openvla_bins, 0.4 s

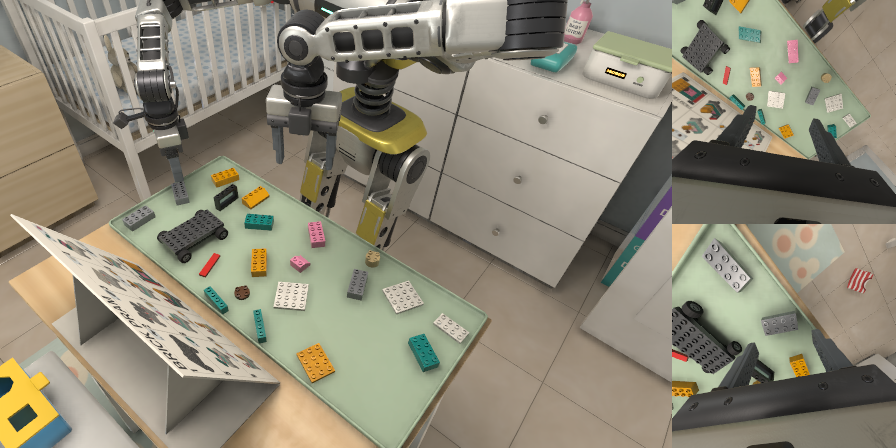R -382 -138 1089, -4 70 72, -41 -67 63, 75. L -54 -113 789, -4 70 71, 99 14 -7, 75. Base. Camera 787, 4 -70 -71

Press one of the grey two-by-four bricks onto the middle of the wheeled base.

126 151 147 127 130 131 174 144 168 161 130 101 103 174 128 128 128
